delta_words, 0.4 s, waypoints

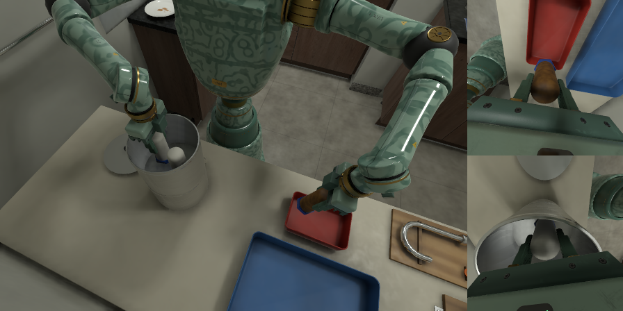R -215 545 382, 0 100 0, 29 0 96, 45. L 233 592 231, -25 96 10, -39 0 -92, 45. Base. Camera 773, 0 85 53, 100 0 0

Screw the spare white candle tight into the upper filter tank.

R right 0 tipnear 1 cw 54 close 4 L right 0 cw 1 close 10 B500500500
